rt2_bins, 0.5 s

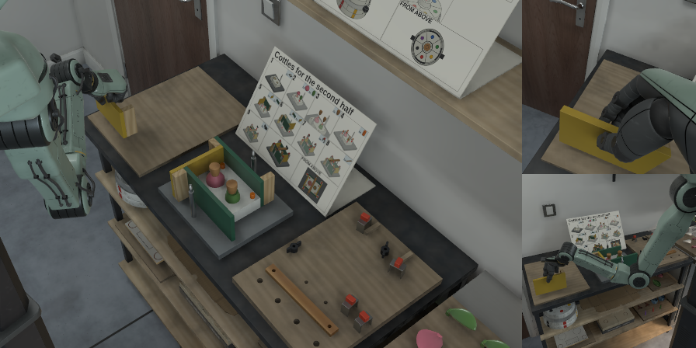R 526 420 132, 7 34 -94, 98 -22 0, 6, tips 19 44 148, 30 69 150, 8 69 150, -13 50 69. Camera -315 -942 1434, 51 46 -73, 67 -75 0

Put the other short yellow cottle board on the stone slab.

0 130 95 206 128 129 102 255 128 128 128 128 128 128 128 128 128 128 129 127
